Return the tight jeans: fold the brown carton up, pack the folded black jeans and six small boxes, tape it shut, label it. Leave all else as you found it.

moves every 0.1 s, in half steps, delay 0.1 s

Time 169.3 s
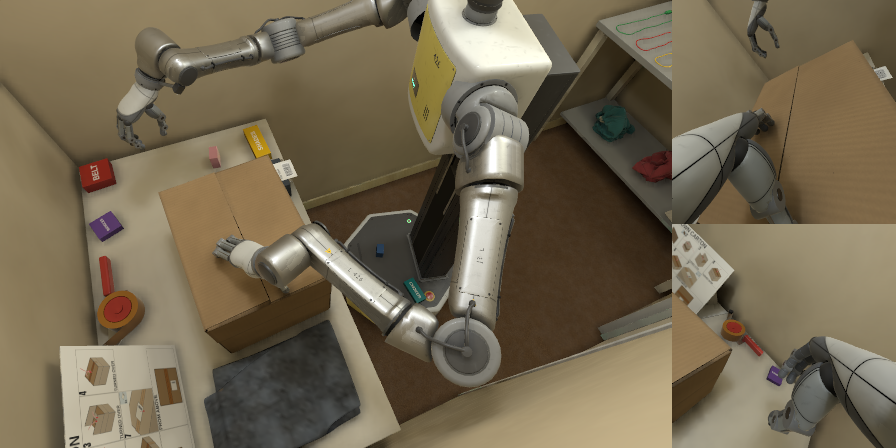C561 R381697424500600500420499440048t513518634i525583635m507583635r489583631e467672492 L456715339500600500585500447104t506540614i524358611m506358613r489357608e554661282

R510498551502506499500 L487504534500506500500 B505500516
R510500554502508499500 L487504534499508498500m500500501 B505499517
R510498556500508500500 L486504537499508498500 B505499518
R510500559500508500500 L486504540500508500500m501499501 B505500518
R510498559499508498500 L486504540500508500500 B506500519
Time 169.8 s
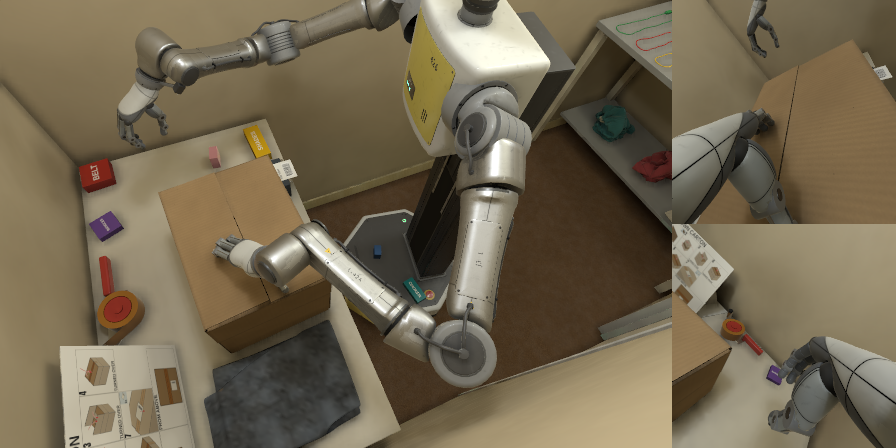C561 R381697425499600500420500440048t513518634i525583635m507583635r489583631e463676495 L455715340500600500585500447104t506540614i524358611m506358613r489357608e553665283

R512500560499508498500e508506545 L486504540500508500500 B506500520
R512500562502508499500 L484504541500508500500 B506500520
R512500565502508499500 L486504543502508499500m501501500 B506500520
R512498565500508500500 L484504544502508499500 B507500521
R511498568500508500500 L483504545500510500500 B507500522
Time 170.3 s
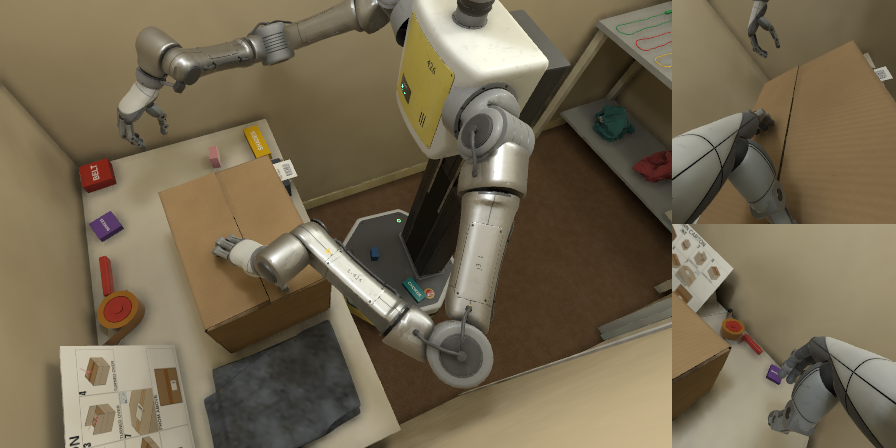C561 R381697426500600500420500441048t513518634i525583635m507583635r489583631e458680499 L455715340500600500585500447104t506540614i524358611m507357612r489357608e553669283

R511500568502508499500 L483504545500510500500 B507500522
R513500570500510497500 L482504548499510498500m500501501 B507500523
R513498570499510498500 L482504548499510498500 B507500523
R514500571500510500500 L482504548500510500500 B507500523
R515500573500510500500 L484504549500510500500t500500501m500501502 B507500524
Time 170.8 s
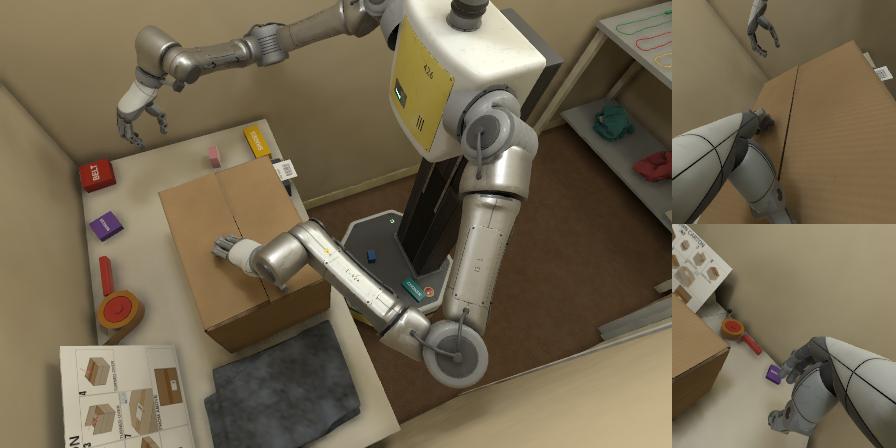C561 R380697426500600499419499441048t513518634i525583635m507583635r489583631e454683501 L455715340500600500585500447104t506540614i524358611m507357612r489357608e553672284

R514498574502510499500 L482504551500510500500t500500501 B507500524
R514500574502510499500 L482504551500510500500 B507500524
R514500574502510499500 L482504551500512500500 B508500525
R514500574500510500500 L482506551500512500500t500500499 B508500525
R515500575500510500500 L480506552500510500500m501501501 B507500525
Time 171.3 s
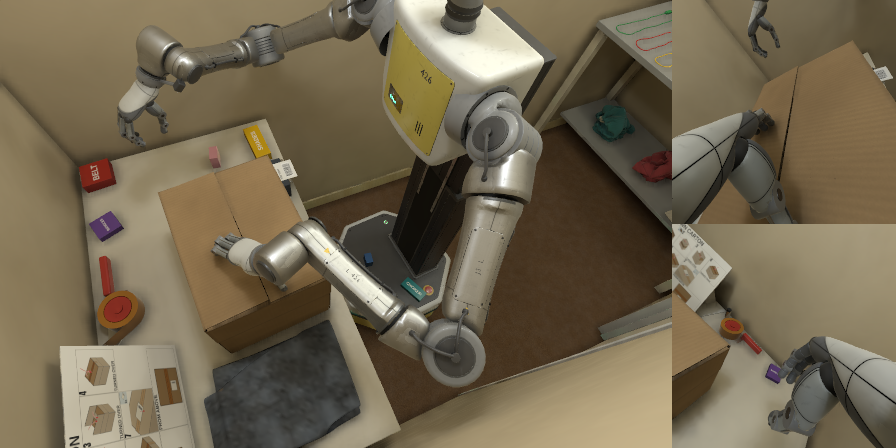C561 R380697426499600500419500441048t513518634i525583635m507583635r489583631e450685504 L455715340499600500584500446104t506539615i524358611m506357612r489357608e553675285

R516500577500510497500 L480506552500510497500 B507500526
R516496577500510497500 L483504552500512497500 B508500526
R513498577502510499500 L482504551500512500500 B508500525
R513500577500510500500 L480504552500512500500 B508500525
R515500575500510500500 L482504551500510500500 B508500526
